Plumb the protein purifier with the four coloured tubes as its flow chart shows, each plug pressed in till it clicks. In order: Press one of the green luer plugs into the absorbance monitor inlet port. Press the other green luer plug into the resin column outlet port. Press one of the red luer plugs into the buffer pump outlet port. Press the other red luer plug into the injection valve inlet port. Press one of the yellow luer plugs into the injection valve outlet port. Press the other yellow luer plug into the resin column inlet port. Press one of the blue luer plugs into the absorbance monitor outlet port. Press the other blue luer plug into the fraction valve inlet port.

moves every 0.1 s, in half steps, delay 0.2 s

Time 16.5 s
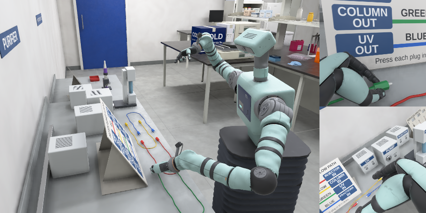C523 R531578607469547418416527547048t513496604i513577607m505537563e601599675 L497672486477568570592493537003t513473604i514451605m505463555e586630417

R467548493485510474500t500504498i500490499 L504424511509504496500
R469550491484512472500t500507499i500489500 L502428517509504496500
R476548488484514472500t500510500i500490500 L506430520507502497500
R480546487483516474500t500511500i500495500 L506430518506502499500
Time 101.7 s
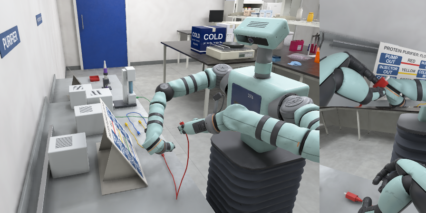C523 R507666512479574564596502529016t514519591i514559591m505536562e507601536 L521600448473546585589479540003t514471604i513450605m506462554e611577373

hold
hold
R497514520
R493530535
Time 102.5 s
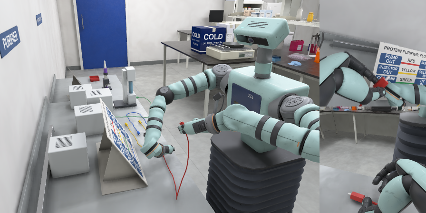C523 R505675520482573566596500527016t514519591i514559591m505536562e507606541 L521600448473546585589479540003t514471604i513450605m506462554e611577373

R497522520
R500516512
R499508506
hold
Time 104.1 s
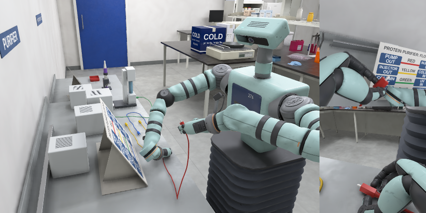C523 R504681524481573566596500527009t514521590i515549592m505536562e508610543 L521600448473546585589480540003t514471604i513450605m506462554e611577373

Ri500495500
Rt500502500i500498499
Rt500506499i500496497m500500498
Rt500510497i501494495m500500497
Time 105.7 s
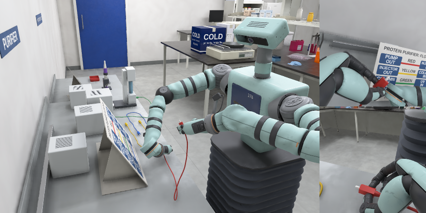C523 R504672519477575562595504530004t514525591i518545592m505537554e506603543 L519601447473546585590481539003t514471604i513450605m506462554e610578373

R484452472476482513500e491472518 L466514491496500510500
R483454473474480512500 L469512490496500510500
R484458476474482512500 L473506491495500509500
R483458478473482514500 L477500491495500509500
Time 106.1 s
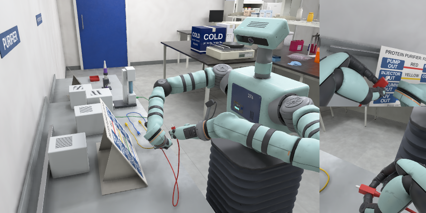C523 R500661511462582543589520541005t515525591i515546593m505538553e504596547 L512604445471546584591487539003t514471604i513450605m506462554e606583373

R483458478471482513500 L480498490496498510500
R482458480472482511500 L483494490496496510500
R481460481473482509500 L486490489496496510500
R481458481473482509500 L487490487496496510500
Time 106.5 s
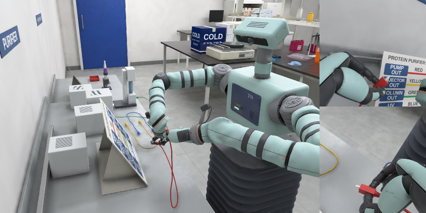C523 R496653505449584519580538546005t515525591i515546592m505538553e502590553 L507605442467546582592495540003t514471604i513450605m506462554e604585374

R482456484472480511500 L489488487498496508500
R481456486472480511500 L489484487498496508500
R482454487472482511500 L488482488496496510500
R481454489472480511500 L488482488496496510500
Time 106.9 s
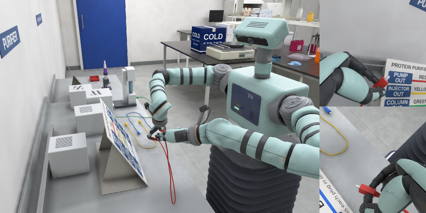C523 R491643500442581493569554548005t515525591i515546592m505538553e502586561 L504602439462546580591501542003t514471604i513450605m506462554e604586374

R478452489473480509500 L489482487496494507500
R477450491473480509500 L489480487497494505500
R478448494474478512500 L489478487498494508500t499494498i501507497
R479446496475478515500 L489476487498494508500
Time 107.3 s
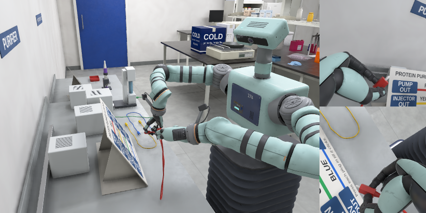C523 R486633496439572468558569545005t515525591i515546592m505538553e503584569 L501599435456545578589507545003t514471604i513450605m506462554e604586374

R478442498476478516500 L491474488498494508500
R478436498480478518500 L494472487498494508500
R479430499480478521500 L494468487497494505500
R480422502482480522500 L495464485497494505500
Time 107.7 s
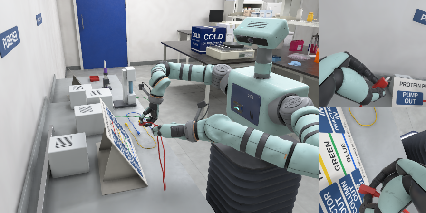C523 R481622495438559448544580540005t515525591i515546592m505538553e504582576 L498595432451544575586513549003t513472604i513451605m506462554e603586374

R484414504484480523500e512484531 L498462485497494505500
R485408505484480526500e512486531 L499458483497492505500
R488410504487482525500 L499458486497492505500t501493498
R491416504489484522500 L498462487498494503500
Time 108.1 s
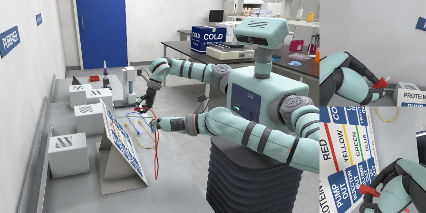C523 R476601494440538430520592534005t515525591i515546592m505538553e508577585 L496586428445544571583518553003t513472604i513451605m506462554e604582374

R492424505491486518500 L500464488498496503500
R495438504493490515500 L502470489
R499458502495494511500 L501478494499498502500
R500480500
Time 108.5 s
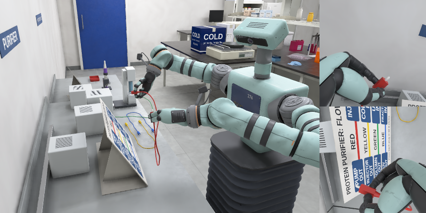C523 R474586495443527422505596529005t515525591i515546592m505538553e510573588 L496579425442544569581520555003t513472604i513451605m506462554e604580374

hold
hold
hold
hold
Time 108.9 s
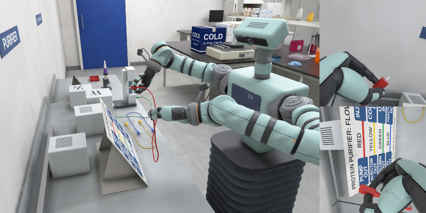C523 R474582495443523421501596528005t515525591i515546592m505538553e510572589 L496578424441544568580521556003t513472604i513451605m506462554e605578374

hold
B500499500
B500496500
B500491500
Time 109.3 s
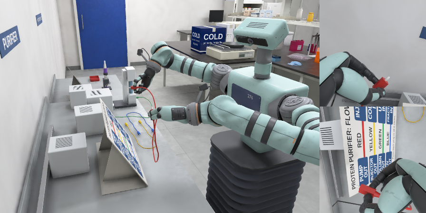C523 R474582495443523421501596528005t515525591i515546592m505538553e510572589 L496578424441544568580521556003t513472604i513451605m506462554e605578374

B500486500
Lt502492498i501506499 B501481499
B501475499
B500470500
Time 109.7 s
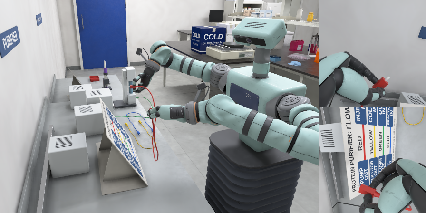C523 R472582500443523421500596528005t515525591i515546592m505538553e508572595 L494578429441544568580521556003t514472604i513451605m506462554e602578379

L501496505 B500466500
Lt500494498 B501462499
B501458499
B501453499
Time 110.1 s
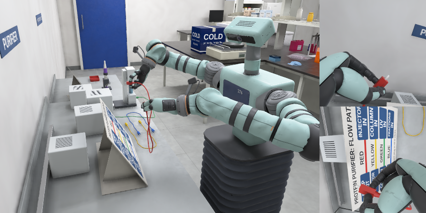C523 R467582514443523421501596528005t515525591i515546592m505538553e503572609 L488578444442544568581521556002t515471604i513450606m506462554e597578393

B501449499
B501446499
B501442498
B501439498
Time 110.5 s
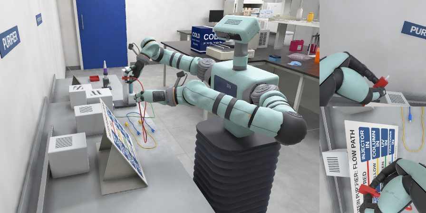C523 R458582535443523421501596528005t515525591i515546592m505538553e495572630 L480578465442544569581521555003t515471604i514450606m506462554e588578414

B501437499
B501434499
B501432498
B502431498
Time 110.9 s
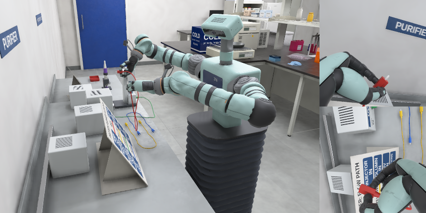C523 R448582562443523422501596528005t515525591i515546592m505538553e485572656 L469578491442544569581521555003t515471604i514450606m506462554e577578440

B502429499
B501428499
B501427498
B501427498
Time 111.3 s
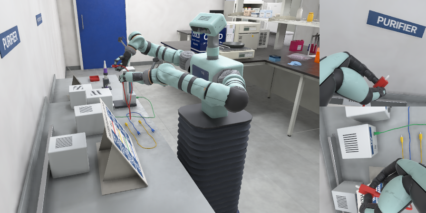C523 R436582592442524422501596528005t515525591i515546592m505538553e474572686 L457578521442544569581521555003t515471604i514450606m506462554e565578469

B501427499
B502427499
R502498501 B502428498
B501429498
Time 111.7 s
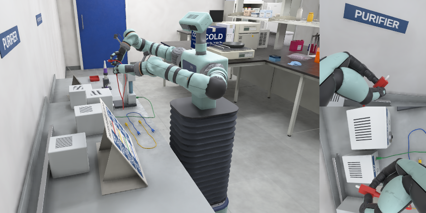C523 R425582623442523422501596528005t515525591i515546592m505538553e463572717 L445578553443544569581521554003t515471604i514450606m506462554e553578500

B501430498
B501432499
B501434499
B501437498
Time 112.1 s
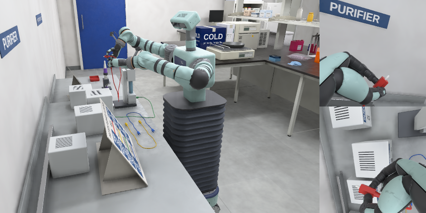C523 R414582653441523422501596528005t515525591i515546592m505538553e452572746 L434578583443544570582521554003t515471604i514450606m506462554e542578529

B501440498
B501443499
B501446499
B501450499
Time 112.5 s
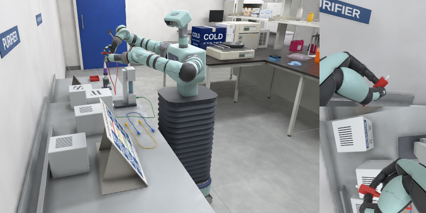C523 R404583680441523423501596528005t515525591i515546592m505538553e443572772 L424578609443544570582521553003t515471604i514450606m506462554e532578554

B501453499
Lt499494498i501508497 B501457499
B501462499
B501467500
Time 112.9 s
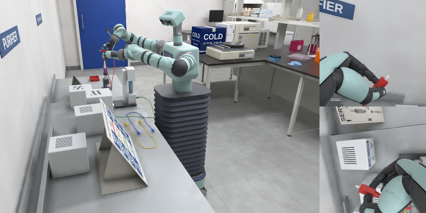C523 R397582700441523423502596528005t515525591i515546592m505538553e436572792 L417578629444544570582521553003t515471604i514450606m506462554e524578574

B501471500
B500475499
B500481499
B500486500
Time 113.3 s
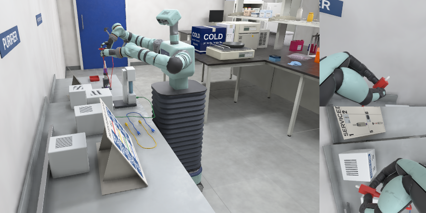C523 R392583712441523423502596528005t515525591i515546592m505538553e432572805 L412578641444544570582521553003t514472604i513451605m506462554e519578587

Li501506498 B500491500
B500496500
hold
hold
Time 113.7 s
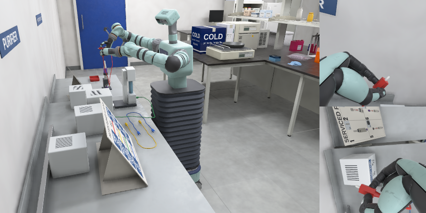C523 R391583717441523423502596528005t515525591i515546592m505538553e431572809 L410578646444544570582521553003t514472604i513451605m506462554e518578591

hold
hold
hold
hold
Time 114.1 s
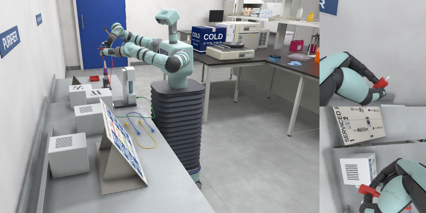C523 R391582716441523423502596528005t515525591i515546592m505538553e431572809 L411578645444544570582521553003t514472604i513451605m506462554e518578591

hold
R503502499 L502500501
R501524494501498498500 L492514507499502497500
R501552489503494495500 L480530514
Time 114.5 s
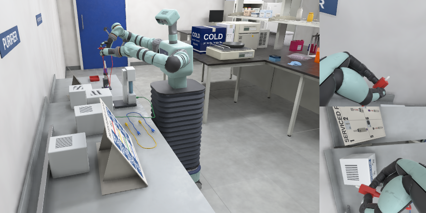C523 R391583716441523423502596528005t515525591i515546592m505538553e431572809 L411578645444544570582521553003t514472604i513451605m506462554e518579591

R498574487504492493500 L470542520498504495500
R497586485506490494500 L461550524497504494500
R500592484508490493500 L458552529497504494500
R502592485508490493500t500504497 L459554532496504491500t501491498i501508498
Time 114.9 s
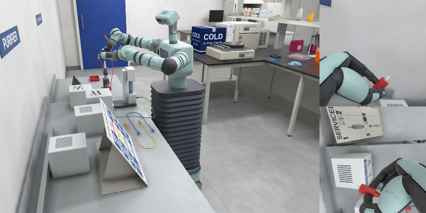C523 R391599713446528421504595531005t515525591i515546592m505538553e429580808 L404587649448547571585518550003t514472604i513451605m506462554e510583593

R504590481509488496500 L457556535495504488500t501490497i501509497
R507590479511488497500t500505497i501492496 L452556540493504487500t501488497i501511497m500500499
R510590478511488497500t501506497 L451556541492504486500t501487496i502513495
R509590475510488499500t501507497i502491495m500500499 L452556544491502488500t501486496i502514495
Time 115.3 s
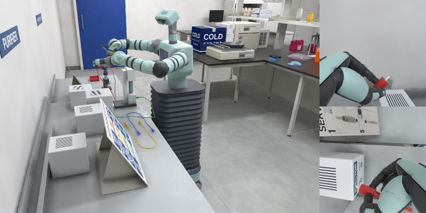C523 R391620708454536419505592539004t514525591i515546592m505538553e427589804 L394601657455554571588512546002t514471604i513450605m506462554e497588598

R510590478507486499500t501508496i502490494 L453558547491500488500t502486495i503515494
R508590482504486500500t501509495i502489493 L453558547492500486500
R502590480503486504500 L455556551489500487500t501486495
R496588475502488508500i501490494 L457558552488500489500
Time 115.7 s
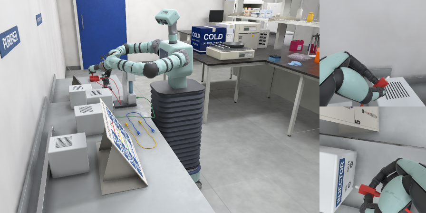C523 R393641703463541417501590544004t514525591i517545592m505538553e426599799 L383615667462562568590506544002t515471604i514451605m506462553e484591608

R492582461500492512500 L464554548488498489500
R490572448501494514500 L470550541486498488500
R491560442500496516500 L478544531487498490500
R494546446498500515500 L485538526490498494500
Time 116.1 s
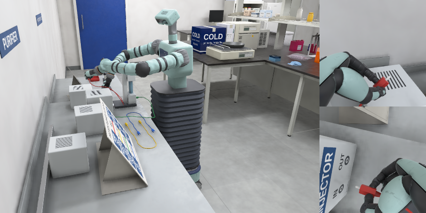C523 R391658696467540415493589545004t513525591i516545592m505538553e427608793 L375627676468571563590502544002t514471604i514451605m506462553e475593618

R496530459500502512500 L492536518493498496500
R499518474501500507500 L496536511495498497500t501488496i501512495
R500506488 L499522506t500492498i500508497
Rt502506497i501492496 Lt500494498i500506498
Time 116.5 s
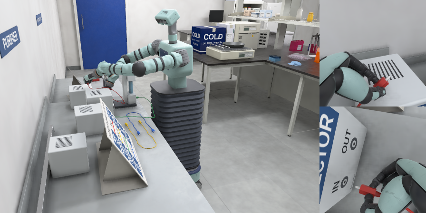C523 R389668685464537414483588545004t513525591i516545592m505538553e428616780 L371638681471577558590500544002t514471604i514451605m506462553e469596628

R502496501t502503498i501494497 Lm500500501
Rm500500501 L504496500
hold
hold
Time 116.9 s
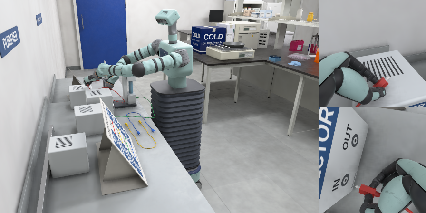C523 R389669685464537414483588545004t514525591i515546593m505538553e428617780 L371639682471577557589500545003t514472605i513450605m506462553e469596629

hold
R495498497500502500500 L503506499
R489500496501504498500 L503516499
R489500496 L504518500
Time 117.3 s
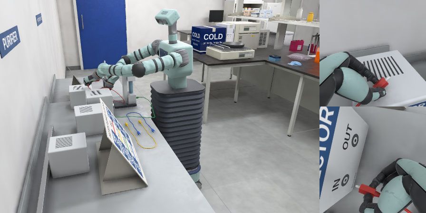C523 R388669684464537414483588545004t515525591i515546593m505538553e428617779 L371639681471577557589500545003t514472604i513450605m506462554e469597629

R489500496501502498500 L503518502
R491498495 L503514502
R493498496 L504512500
R492498498 L502514501t500492498i501508498
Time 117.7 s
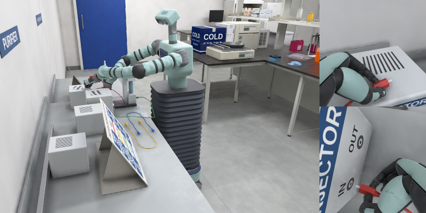C523 R386670683463538415485588546004t515525591i515546593m505538553e428617776 L371643681471577557589501545003t515472604i514450605m506462554e469599630

R492498498 Lt500490497i501510497
R492498498 Lt499489496i501511496m500500499
R494498499 Lt499487496i501512495
R497498498 Lt499486495i501513495
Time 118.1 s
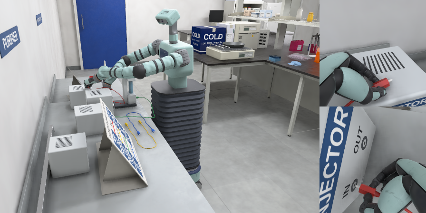C523 R384670683463538415485588546004t515525591i515546593m505538553e428617775 L371643681470576557589501545002t515472604i514451605m506462554e469600630

Lt499485495i502514495
hold
R500498500501500498500
hold
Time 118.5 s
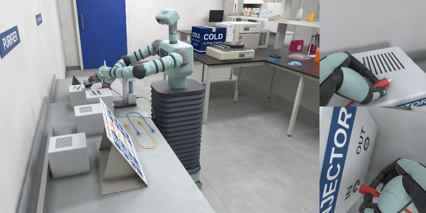C523 R384670683463538415485588546004t515525591i515546593m505538553e428617775 L371643681470576557589501545002t516471604i514451605m506462553e469600630

hold
hold
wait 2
R498498499
hold
